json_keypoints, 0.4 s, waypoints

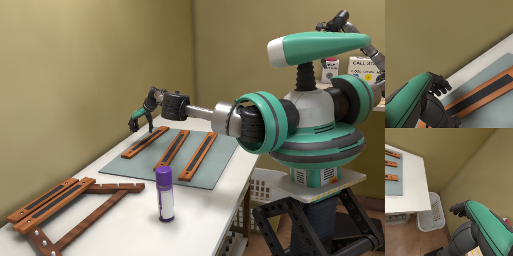R 367 -371 380, 0 0 -100, 100 0 0, 96, tips 15 -12 123, 21 106 124, 4 106 125, -13 107 122, -28 104 102. L 739 327 90, 7 -7 -99, -80 -60 -1, 58, tips 15 -10 124, 21 -83 126, 4 -83 126, -12 -84 121, -27 -86 109. Base. Camera -752 877 698, 82 -45 -36, -49 -87 -3
{"right": {"points": [366.4, -370.6, 500.3, 308.5, -370.5, 380.2, 424.5, -370.6, 380.4], "thumb": [15.0, -12.0, 123.1], "index": [21.1, 105.6, 124.2], "middle": [4.0, 106.3, 125.3], "ring": [-12.5, 106.7, 121.6], "little": [-28.1, 104.4, 102.2]}, "left": {"points": [731.0, 336.2, 209.2, 708.4, 304.1, 89.3, 770.5, 350.8, 90.3], "thumb": [14.8, -10.1, 124.4], "index": [21.5, -82.9, 125.7], "middle": [4.5, -82.8, 125.7], "ring": [-12.3, -83.9, 121.4], "little": [-27.2, -86.2, 109.3]}, "base": [0.0, 0.0, 0.000]}

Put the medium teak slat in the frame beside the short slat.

{"right": {"points": [366.1, -370.5, 500.2, 308.3, -370.3, 380.1, 424.3, -370.4, 380.3]}, "left": {"points": [751.9, 311.2, 185.6, 730.2, 279.4, 65.5, 792.1, 326.0, 67.0], "thumb": [15.0, -10.7, 124.4], "middle": [4.4, -82.9, 126.0], "ring": [-12.3, -84.0, 121.4], "little": [-27.1, -86.2, 109.3]}}
